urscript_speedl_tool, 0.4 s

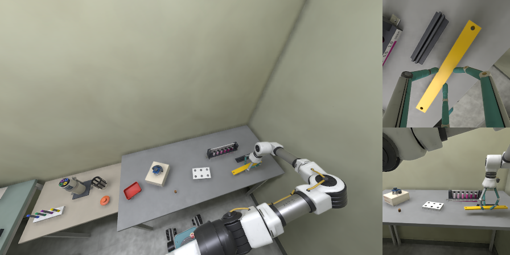R 461 1004 451, 0 100 1, 41 0 -91, 44, tips 0 -29 202, 25 13 199, -26 12 199. Base. Camera 1060, 0 75 66, 100 1 0

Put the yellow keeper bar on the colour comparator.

speedl(in_tool([-0.095, -0.203, -0.083, 0.05, -0.02, 0.12]), a=5)
rq_move(212)
set_thumb([0.000, 0.000, 0.000])
set_index([0.000, 0.000, 0.000])
set_middle([0.000, 0.000, 0.000])
set_base([0.000, 0.000, 0.000])
